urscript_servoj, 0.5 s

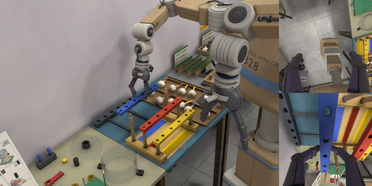R joints 86 94 -106 112 -57 -8 -1, 287 -514 176, 24 6 -97, -28 96 -1, 23, tips 0 -20 145, 0 19 146. L joints 133 0 -117 80 -72 46 -102, 399 92 430, 0 0 -100, 0 -100 0, 126, tips 0 75 146, 0 -74 147. Torso joints 635. Base. Camera 917 537 994, -44 -72 -54, -82 56 -8
servoj([1.5070, 1.6426, -1.8521, 1.9527, -0.9886, -0.1326, -0.0246]) # right
rq_move(208) # right
set_thumb([0.000, -0.020, 0.145]) # right
set_index([0.000, 0.019, 0.146]) # right
servoj([2.3184, -0.0003, -2.0334, 1.4050, -1.2587, 0.8074, -1.7858]) # left
rq_move(0) # left
set_thumb([0.000, 0.075, 0.146]) # left
set_index([0.000, -0.074, 0.147]) # left
set_torso([0.635])
set_base([0.000, 0.000, 0.0000])

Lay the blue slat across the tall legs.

servoj([1.5600, 1.6569, -1.7168, 2.2505, -1.2083, -0.1778, 0.3019]) # right
rq_move(238) # right
set_thumb([0.000, 0.005, 0.132]) # right
set_index([0.000, -0.018, 0.125]) # right
servoj([2.3182, -0.0026, -2.0338, 1.4026, -1.2583, 0.8076, -1.7858]) # left
set_base([0.000, 0.000, -0.0004])
